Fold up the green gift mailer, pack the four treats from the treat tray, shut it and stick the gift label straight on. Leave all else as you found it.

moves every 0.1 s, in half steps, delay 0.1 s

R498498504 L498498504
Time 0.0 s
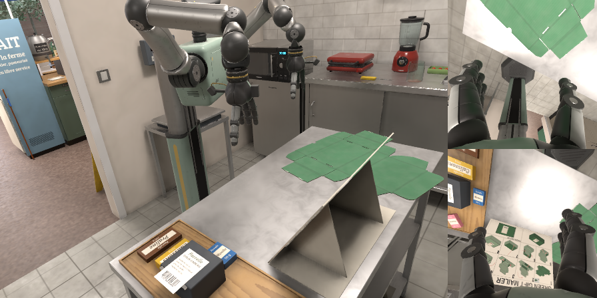C527 R504586455499600501534499594126t500425645i523574647m500574647r477574647e439501492 L568594567500600499466499406126t500576645i523426647m500426647r477426647e557507641

R498492504 L498492504
R498478504e506482500 L498480504e500482496
R498460502e506464498 L498462502e500466496
R498450502e506456498 L498452504e500456496
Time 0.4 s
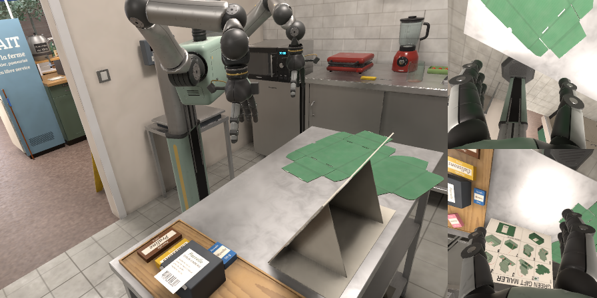C527 R504583455499600501534499594126t500425645i523574647m500574647r477574647e439499493 L568591567500600499466499406126t500576645i523426647m500426647r477426647e557506642

R498452504e506456500 L498452504e498458496
R498456504e506458500 L500456504e500460496
R498468504e504466494 L500470502e504466494
L498486502
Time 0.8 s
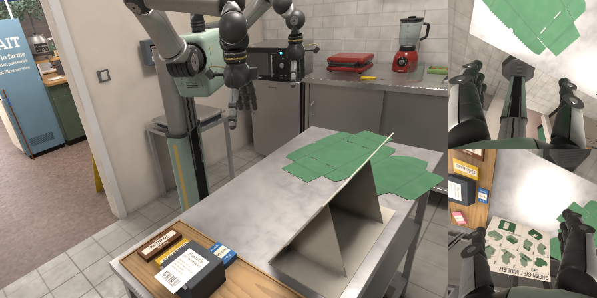C527 R504573455499600501534499594126t500425645i523574647m500574647r477574647e439488493 L568580567500600499466499406126t500576645i523426647m500426647r477426647e557494641

hold
hold
hold
hold
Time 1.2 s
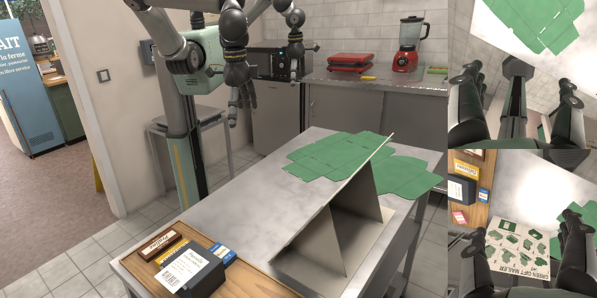C527 R504573455499600501534499594126t500425645i523574647m500574647r477574647e439487492 L568580567500600499466499406126t500576645i523426647m500426647r477426647e557494641

R498496504
L502498508
L510500516
L518504528500500498500
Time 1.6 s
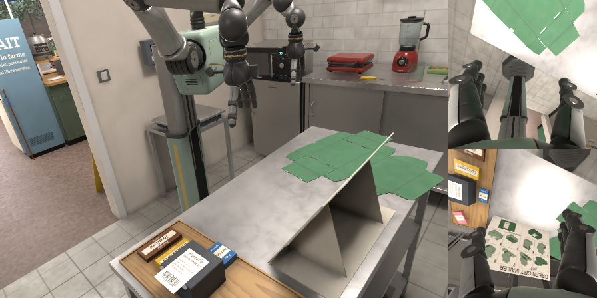C527 R504573455499600501534499594126t500425645i523574647m500574647r477574647e439487492 L569580568500600499466499406126t500576645i523426647m500426647r477426647e558494643

L526508542
L532512554498500498500e522512544
L539516568e526518554
L543520580500500498500e525518562
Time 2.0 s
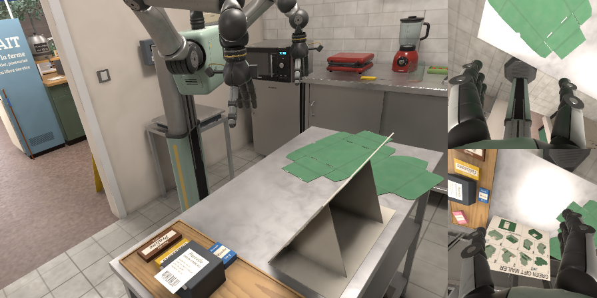C527 R504573455499600501534499594126t500425645i523574647m500574647r477574647e439487492 L576583579502600498466499406126t500576645i523426647m500426647r477426647e562496653

L543524590500500496500e523520570
L539530598e521526580
L533536606502502498500e519532584
L527542614e515536590
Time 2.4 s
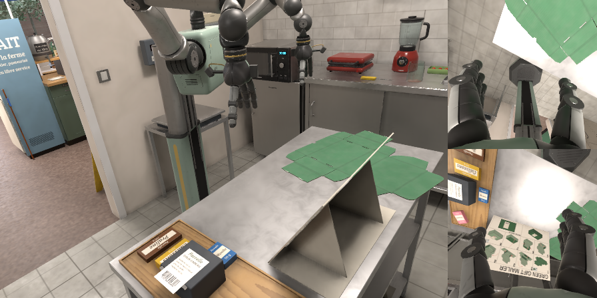C527 R504573455499600501534499594126t500425645i523574647m500574647r477574647e439487492 L585590599504600499466500406126t500576645i523426647m500426647r477426647e566501671

L519548618502502498500e509540596
L509552618502504500500e501544596
L499552616502504500500e495546596
L487554614502504502500e489550594
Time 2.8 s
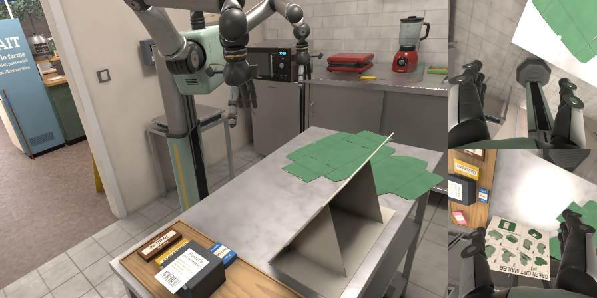C527 R504573455499600501534499594126t500425645i523574647m500574647r477574647e439487492 L588601624504600500464501407126t500576645i523426647m500426647r477426647e567510693

L479554604502506502500e483550586
L471554598502506502500e477550582
L465548588502504502500e473546576
L461544578500504502500e471548566
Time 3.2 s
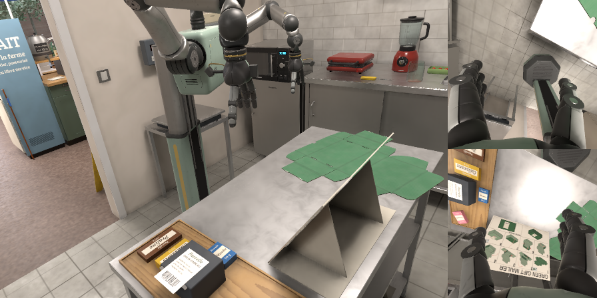C527 R504573455499600501534499594126t500425645i523574647m500574647r477574647e439487492 L584612643503600501460502408126t500576645i523426647m500426647r477426647e563519708

L459540566500506502500
L460536554500506502500
L462530546500504502500
L468522534500504502500
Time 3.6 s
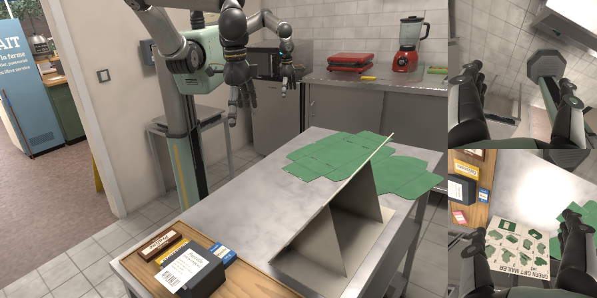C527 R504572455499600501534499594126t500425645i523574647m500574647r477574647e439487492 L575621657501600500457501410126t500576645i523426647m500426647r477426647e554530724

L474516526
L482512518
L490506508
L496500502
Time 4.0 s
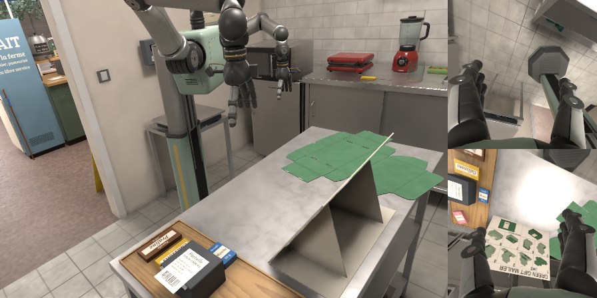C527 R504572455499600501534499594126t500425645i523574647m500574647r477574647e439487492 L571624661500600500455500410126t500576645i523426647m500426647r477426647e551533728

hold
hold
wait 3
L496498502
hold
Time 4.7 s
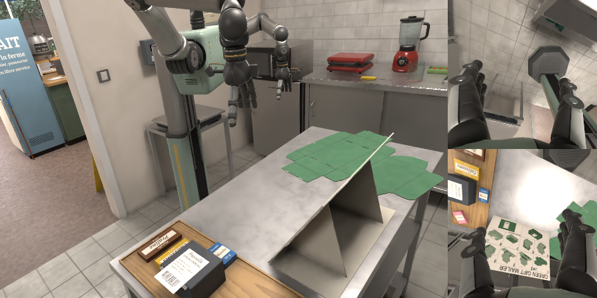C527 R504573455499600501534499594126t500425645i523574647m500574647r477574647e439487492 L571624661500600500456501410126t500576645i523426647m500426647r477426647e551533728

hold
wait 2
R496502500500498498500
R492506498502498498500
R488510496504496496500
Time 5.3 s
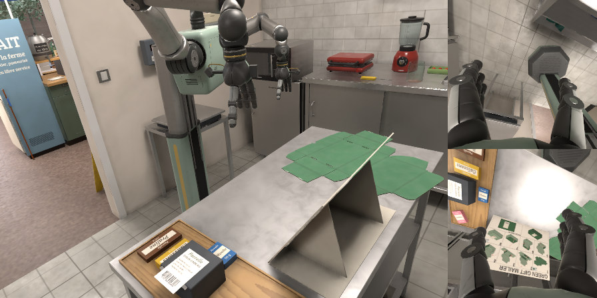C527 R503573455500600502533499594126t500425645i523574647m500574647r477574647e438488492 L570624661500600500456501410126t500576645i523426647m500426647r477426647e551533728

R488516494506494494500
R484522494506492492500
R482528494508488492500e474532480
R484534496510486490500e472540476
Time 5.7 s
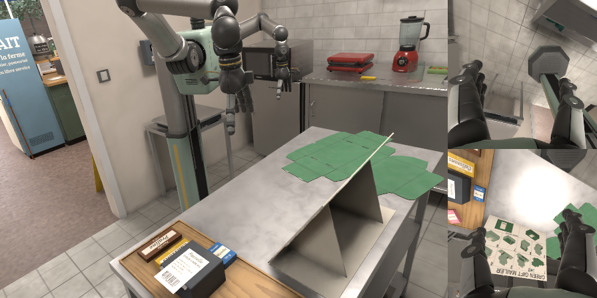C527 R501577454505600506528493596126t500425645i523574647m500574647r477574647e435491490 L570624661500600500456500410126t500576645i523426647m500426647r477426647e551533728

R486540498510486488500e470544476
R488546502512482486500e470550474
R490554506512478484500e470558472
R496562512512476482500e472566470
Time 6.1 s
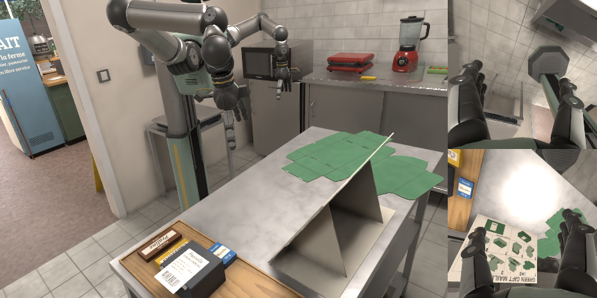C527 R499589454514598517512481597126t500425645i523574647m500574647r477574647e426504483 L570624661500600500456500410126t500576645i523426647m500426647r477426647e551533728

R506566520512474480500e478572470
R514572528514470478500e484580470
R524576538514466476500e492590468
R534576548512462474500e500592470
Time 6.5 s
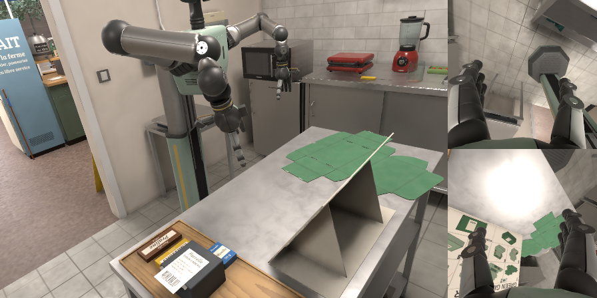C527 R501602458523593529490472596126t500425645i523574647m500574647r477574647e423516478 L570624661500600500456501410126t500576645i523426647m500426647r477426647e551533728

R547576560510458472500e510592472
R559574571510454470500e520594472
R569568581510452468500e538598476
R579564595508448466500
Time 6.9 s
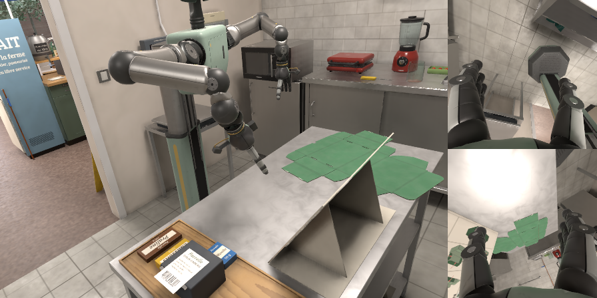C527 R515620474530582548449471581126t500425645i523574647m500574647r477574647e427541471 L570624661500600500456501410126t500576645i523426647m500426647r477426647e551533728

R585552603504446464500
R587544615504442460500e572578487
R591534625502440458500e586570491
R593520633498438458500e598558497
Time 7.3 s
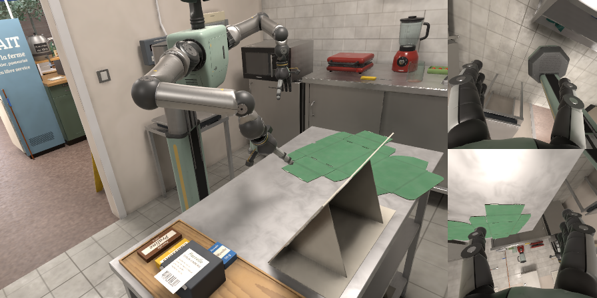C527 R534630498529572564414490550126t500425645i523574647m500574647r477574647e442559468 L570624661500600501456501410126t500576645i523426647m500426647r477426647e551533728

R585516639496436458500e606550503
R579506639494434456500e614536509
R571498639492434454500e616522515
R563492639490432454500e620508523
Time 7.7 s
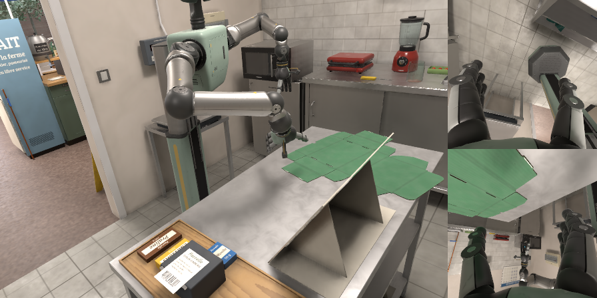C527 R550632525518567572402517509126t500425645i523574647m500574647r477574647e460566469 L571624661500600501456501410126t500576645i523426647m500426647r477426647e551533728

R551490634488432454500e620498529
R541490626486432456500e618484535
R531490618484430456500e614468541
R523492604482432458500e608458547 L498498502
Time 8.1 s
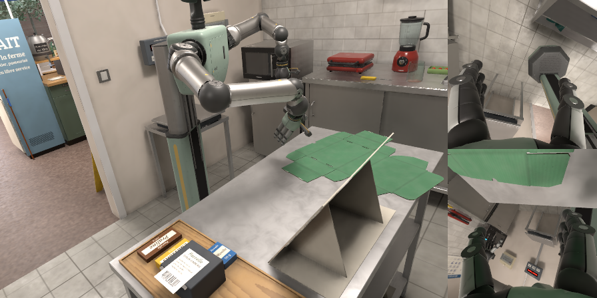C527 R561631556502571570427549452126t500425645i523574647m500574647r477574647e491563477 L571624661500600500456501410126t500576645i523426647m500426647r477426647e551533728

R517494592480434460500e598450553
R511496580480432460500e597448559
R509498566478434462500e587442561
R506502550478440466500e573434561
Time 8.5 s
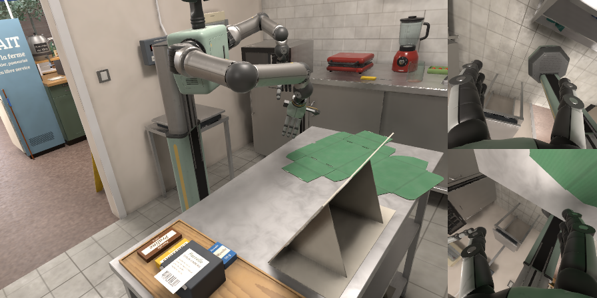C527 R564631572492580559470554422126t500425645i523574647m500574647r477574647e507555486 L571624662500600500456501410126t500576645i523426647m500426647r477426647e551533728

R504502538476440470500e567434565
R504502524476444472500e555434568
R504504514476446474500e545440564
R508502506476450476500e537440562
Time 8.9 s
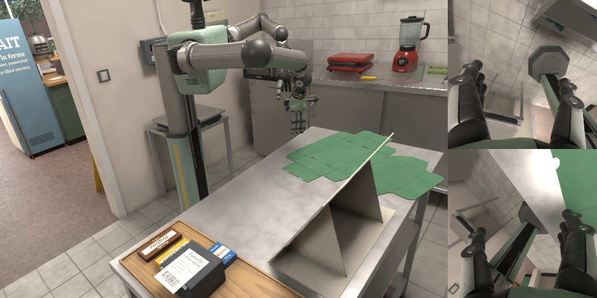C527 R566632579490592537524538411126t500425645i523574647m500574647r477574647e523538503 L571624662500600500456500410126t500576645i523426647m500426647r477426647e551533728

R508502498476454480500e533446566
R510500492476456482500e527448564
R510498488478462484500e518452556
R510496486480466486500e514460550
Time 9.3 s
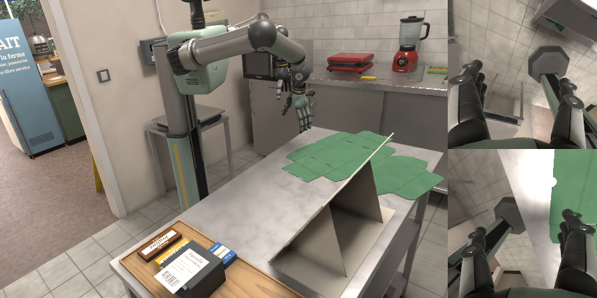C527 R569633577494598517556518419126t500425645i523574647m500574647r477574647e528526515 L571624662500600500456500410126t500576645i523426647m500426647r477426647e551533728

R510496484482472490500e510468542
R510496484484476492500e508472540
R508494486486480492500e506476536
R506494488488484494500e504480528
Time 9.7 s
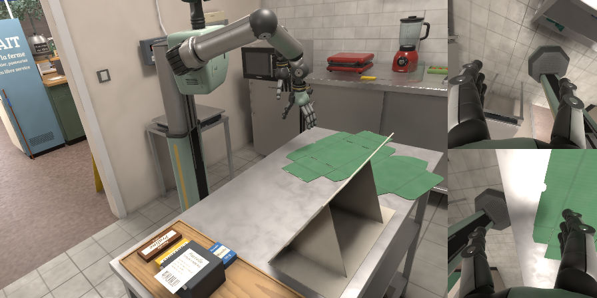C527 R571632574497600506570506429126t500425645i523574647m500574647r477574647e530521522 L571624662500600500456500410126t500576645i523426647m500426647r477426647e551533728

R504496490492488496500
R502498492494494498500
R500496496498498498500
hold
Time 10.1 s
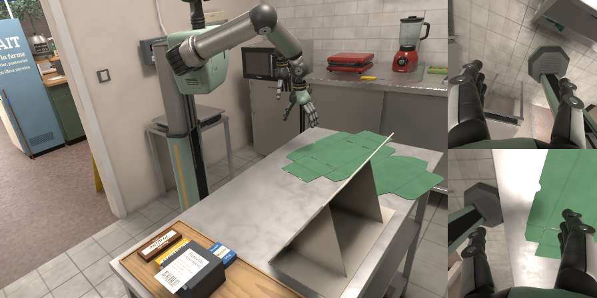C527 R573632572500600500575500434126t500425645i523574647m500574647r477574647e530518526 L571624662500600500456500410126t500576645i523426647m500426647r477426647e551533728

hold
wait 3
R494498498
hold
hold
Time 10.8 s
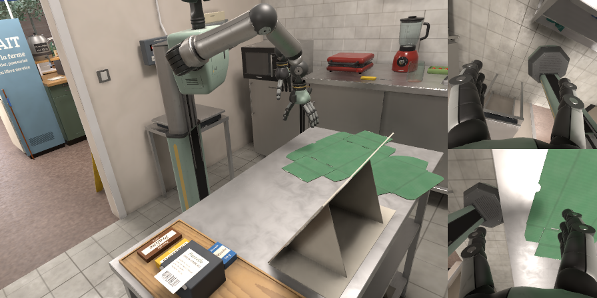C527 R572632572500600500576500434126t500425645i523574647m500574647r477574647e530517526 L571624662500600500456500410126t500576645i523426647m500426647r477426647e551533728

hold
B502504497
B506512492
B513522484
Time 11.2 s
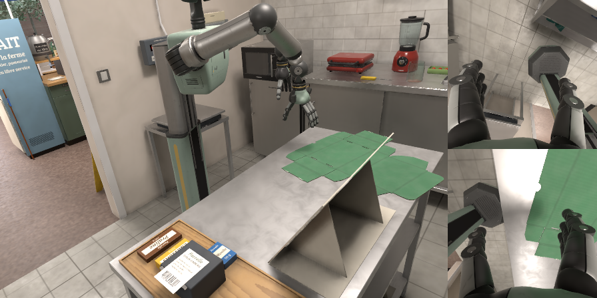C527 R572631572500600500575500434126t500425645i523574647m500574647r477574647e530517526 L571624662500600500455501411126t500576645i523426647m500426647r477426647e552533728

B519533477
L506504504498500502500 B524541471
B528549466
B531553463
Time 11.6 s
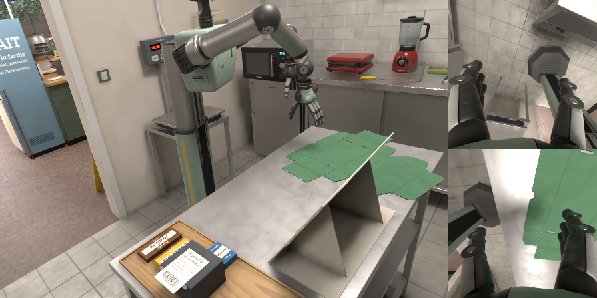C527 R583632575500600500570500429126t500425645i523574647m500574647r477574647e538518533 L588624664500600500448500414126t500576645i523426647m500426647r477426647e578533733

B532555461
B532555460
B532555460
B529550464
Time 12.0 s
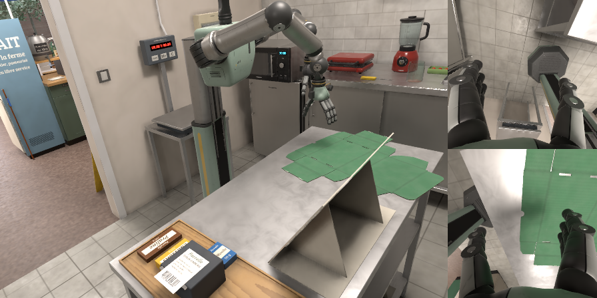C527 R599631578500600500561500421126t500425645i523574647m500574647r477574647e549517541 L615624666500600500439500421126t500576645i523426647m500426647r477426647e613533735

B526545468
B521537474
L492494498 B516528480
B510517487
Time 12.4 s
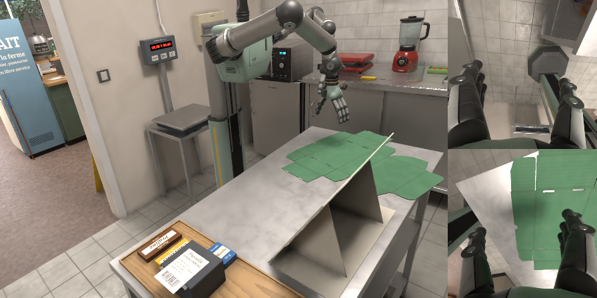C527 R612632578500600500554500416126t500425645i523574647m500574647r477574647e557517546 L636625665499600500432499427126t500576645i523426647m500426647r477426647e637533734

B504507495
hold
hold
hold
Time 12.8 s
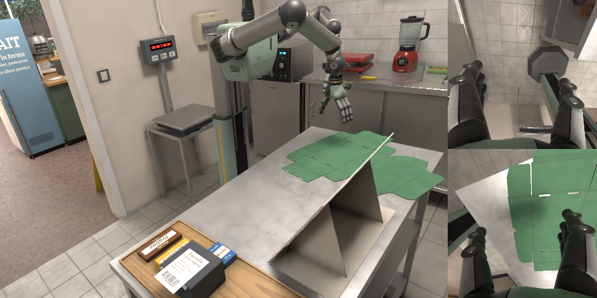C527 R613631578500600500552500415126t500425645i523574647m500574647r477574647e558517546 L638624664500600500431500428126t500576645i523426647m500426647r477426647e639533733

hold
hold
hold
hold
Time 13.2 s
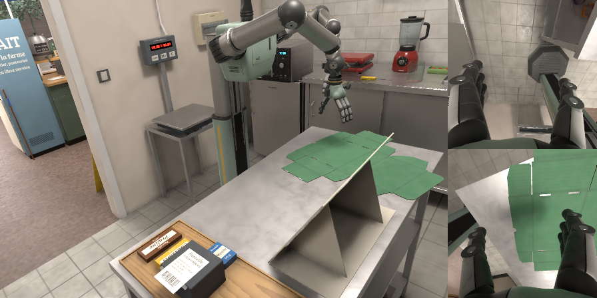C527 R613632578500600500553500415126t500425645i523574647m500574647r477574647e559517547 L638624664500600500431500428126t500576645i523426647m500426647r477426647e639533734

hold
R496498500t500498499i500502499m500502499r500502499 L496498500
Rt500491495i500509496m500509496r500509496
Rt500481488i500519489m500519489r500519489
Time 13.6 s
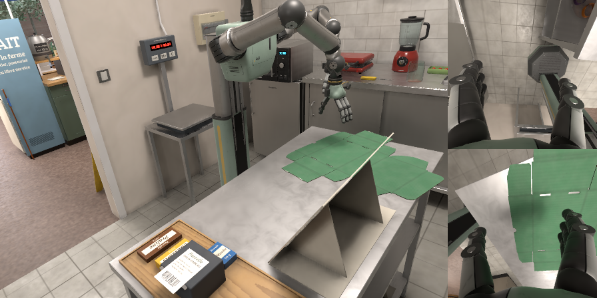C527 R613632578500600500552500415126t500424645i523575646m500575646r477575646e559517546 L638624664500600500431500428126t500576645i523426647m500426647r477426647e639533734

Rt500476482i500524484m500524484r500524484
Rt500480483i500521485m500521485r500521485
Rt500487488
hold
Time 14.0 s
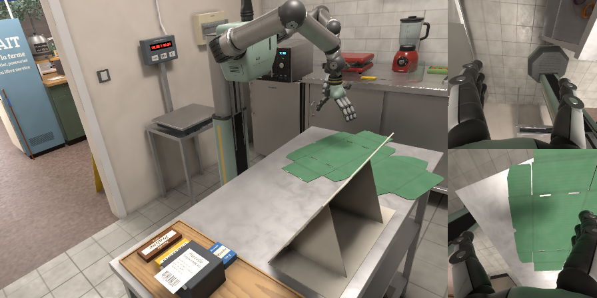C527 R613632578500600500552500415126t500403629i523599631m500599631r477599631e559517546 L638624664500600500431500428126t500576645i523426647m500426647r477426647e639533734

hold
hold
R494544502
R490590506
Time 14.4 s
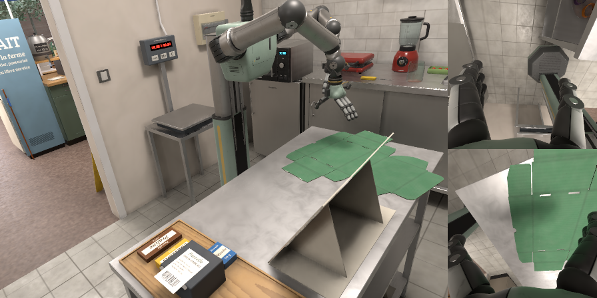C527 R613632578500600500552500415126t500398625i523602629m500602629r477602629e560520546 L638624664500600500431500428126t500576645i523426647m500426647r477426647e639533734

R488612506
R492606506
R492588504
R492564504
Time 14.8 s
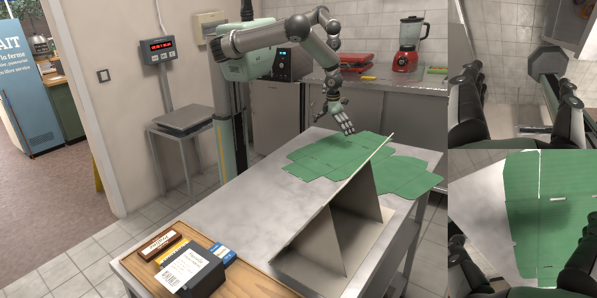C527 R612655580499600500553501415126t500398625i523602629m500602629r477602629e565535548 L638624664500600500431500428126t500576645i523426647m500426647r477426647e639533734

R496546502
R496540500
R498522500
R496508500
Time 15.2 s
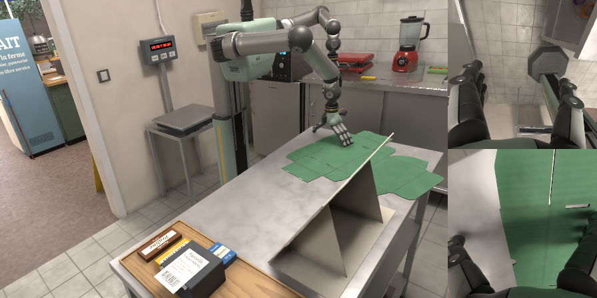C527 R611665580500600500552500415126t500398625i523602629m500602629r477602629e567541549 L638624664500600500431500428126t500576645i523426647m500426647r477426647e639533734

hold
hold
hold
R496508500
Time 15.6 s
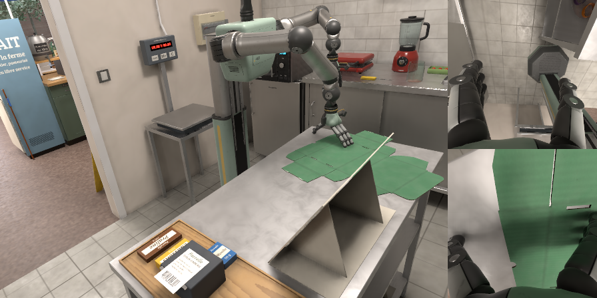C527 R612665580501600498552498415126t500398625i523602629m500602628r477602628e567541549 L638624664500600500431500428126t500576645i523426647m500426647r477426647e639533734

R496510500
R496512500
hold
hold
R490512506
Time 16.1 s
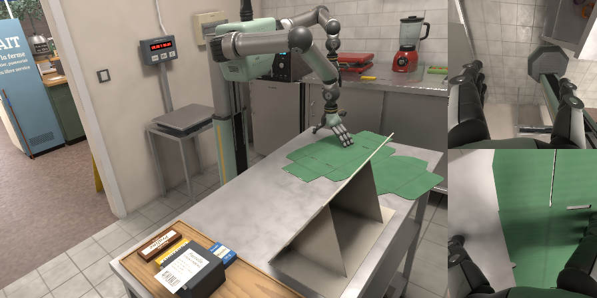C527 R612665580501600498552498415126t500398625i523602628m500602628r477603628e567541549 L638624664500600500431500428126t500576645i523426647m500426647r477426647e639533734

R478512518
R466512528t500499500
R458512534r500498501
R456512536m500499501
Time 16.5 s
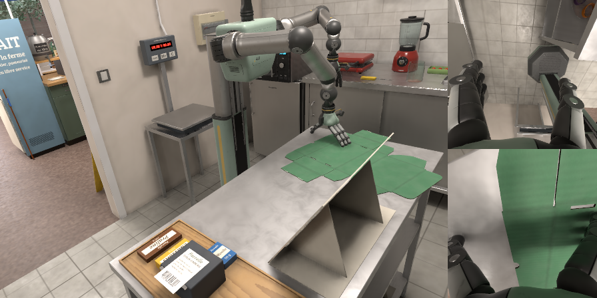C527 R608665584501600499552498415126t500396624i523603628m500604628r477604627e567541549 L638624664500600500431500428126t500576645i523426647m500426647r477426647e639533734

R456512536t500501501i500499501m500498501r500498502
R458512534r500498502
R458514532m500498502r500497502
R458514534t500502502i500498502m500498502r500496503
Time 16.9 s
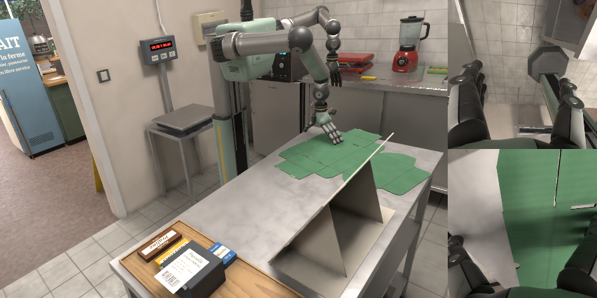C527 R602666589502600499553498415126t500396624i523604627m500603628r477605627e567541549 L638624664500600500431500428126t500576645i523426647m500426647r477426647e639533734

R458514534i500497502m500497502
R458512536i500496503r500495504
R458510536t500501500m500495504r500494504
R458512534t500500499i500496503r500494504
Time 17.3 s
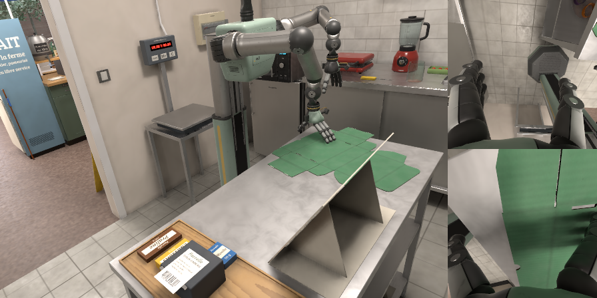C527 R595666595503600496553495415126t500398626i523603628m500604628r477604627e568542551 L638624664500600500431500428126t500576645i523426647m500426647r477426647e639533734

R458512534m500496503
R458512536
R458512536r500495504
R458512536m500496503
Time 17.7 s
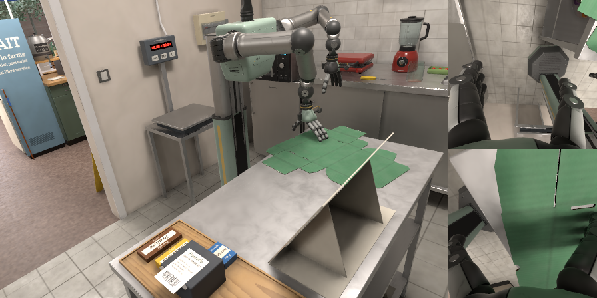C527 R589666601504600495553494415126t500398625i523603628m500603628r477603628e570543554 L638624664500600500431500428126t500576645i523426647m500426647r477426647e639533734

R458512536
R458512536
R456512536m500495504r500494505
R456512536i500496503r500493505
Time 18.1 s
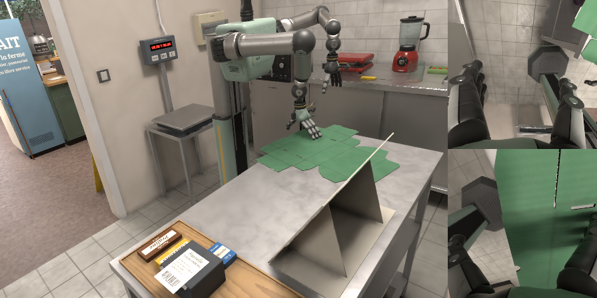C527 R582667608504600495553493416126t500398625i523603628m500603628r477604627e572545558 L638624664500600500431500428126t500576645i523426647m500426647r477426647e639533734

R456512536
R464512530m500494504
Rr500492505
R484512508m500494504
